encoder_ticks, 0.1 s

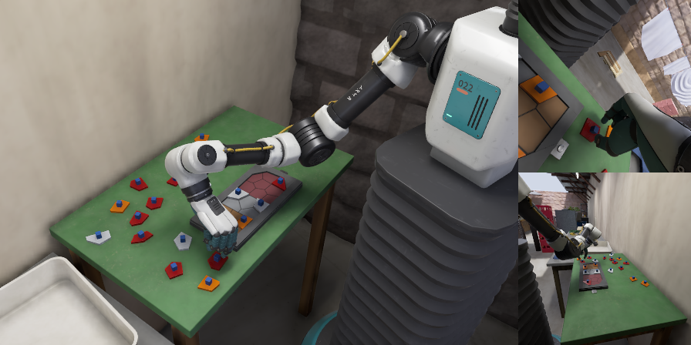R joints 25 21 82 61 -108 -108, 465 -264 903, 23 9 -97, -39 92 0, 11, tips 15 28 124, 15 65 126, 6 43 74, -10 40 66, -21 39 60. Torso joints 448. Base. Camera 825 344 1726, -47 -61 -64, -81 59 3
2332,2282,2982,2737,815,825,11,15,28,124,15,65,126,6,43,74,-10,40,66,-21,39,60,448,0,0,2048

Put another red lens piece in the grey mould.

2335,2274,2951,2722,830,800,12,15,27,125,15,66,126,6,43,74,-10,40,66,-21,39,60,448,0,0,2048
